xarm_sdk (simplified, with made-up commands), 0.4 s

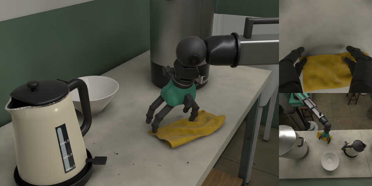R 439 -693 21, -17 -29 -94, -86 51 0, 112, tips 18 -65 147, 18 64 147, -18 63 147, -18 -63 147. Camera 1111 -345 479, -74 -51 -44, -55 83 -3
arm.set_servo_cartesian([439.0, -693.3, 20.7, 179.9, -19.8, -120.3])
arm.set_gripper_position(758)
arm.move_thumb(18.3, -64.5, 146.7)
arm.move_index(18.4, 63.9, 146.6)
arm.move_middle(-18.4, 63.3, 147.0)
arm.move_ring(-18.4, -63.4, 146.8)

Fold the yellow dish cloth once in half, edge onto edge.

arm.set_servo_cartesian([440.1, -693.3, 35.5, 180.3, -29.3, -120.5])
arm.set_gripper_position(759)
arm.move_thumb(18.3, -64.4, 146.7)
arm.move_index(18.4, 64.3, 146.5)
arm.move_middle(-18.4, 70.3, 146.0)
arm.move_ring(-18.4, -68.5, 146.0)
